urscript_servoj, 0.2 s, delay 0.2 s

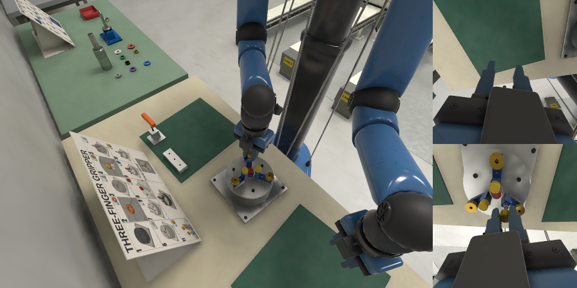R joints -44 18 85 0 -103 35, 416 106 177, -1 0 -100, 14 -99 0, 17. L joints 27 19 93 0 -111 -56, 490 426 223, 0 0 -100, -48 -88 0, 35. Torso joints 834. Base. Camera 730 320 763, -37 -44 -82, -72 69 -5
servoj([-0.7616, 0.3155, 1.4822, 0.0030, -1.8031, 0.6193]) # right
rq_move(210) # right
servoj([0.4756, 0.3249, 1.6161, 0.0019, -1.9405, -0.9784]) # left
rq_move(161) # left
set_torso([0.834])
set_base([0.000, 0.000, 0.0000])

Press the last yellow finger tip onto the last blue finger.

servoj([-0.7602, 0.3114, 1.4766, 0.0035, -1.7917, 0.6183]) # right
rq_move(231) # right
set_base([0.000, 0.000, -0.0001])
